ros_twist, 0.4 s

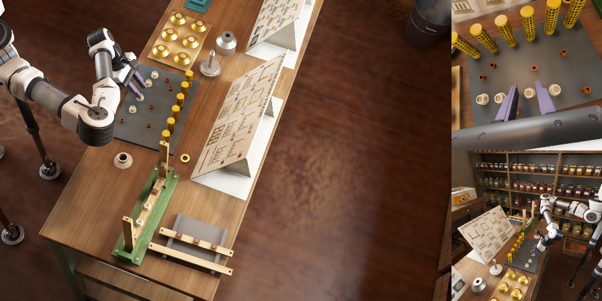R 571 225 864, 57 -1 -82, -2 -100 0, 31. Base. Camera 1015 -739 2404, -6 49 -87, 94 32 12

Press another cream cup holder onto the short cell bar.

twist: {linear: {x: -0.003, y: 0.004, z: -0.020}, angular: {x: 0.00, y: 0.00, z: 0.00}}
gripper: {position: 0.031}
cmd_vel: {linear: {x: 0.000, y: 0.000}, angular: {z: 0.000}}
